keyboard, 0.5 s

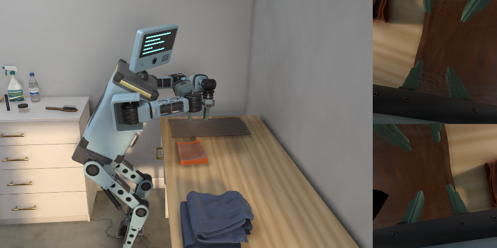R 34 845 2136, 34 94 -7, 10 -11 -99, 44. L 133 847 2151, -7 98 -20, -10 19 98, 44. Base. Camera 1772, 1 38 92, 100 -1 0

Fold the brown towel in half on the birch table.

B 0 65 0.1
